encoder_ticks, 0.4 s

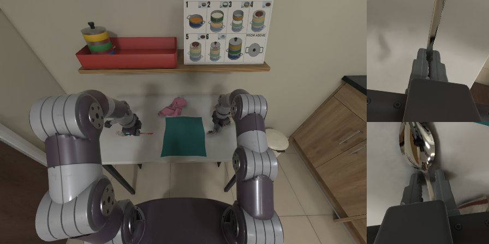R joints 3 54 0 77 0 49 -121, 565 -216 17, 0 0 -100, 88 47 0, 22. L joints 9 6 32 98 4 30 -103, 463 247 107, 24 0 -97, -97 0 -24, 7. Torso joints 562. Base. Head 0 48. Camera 22 0 686, 67 0 -74, 0 -100 0
2082,2664,2043,2928,2044,2602,672,22,2155,2112,2416,3167,2096,2390,878,7,562,0,0,2048,2047,2594

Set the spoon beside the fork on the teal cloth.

2082,2670,2045,2925,2044,2599,673,22,2154,2111,2415,3168,2095,2390,878,4,562,0,0,2048,2047,2594
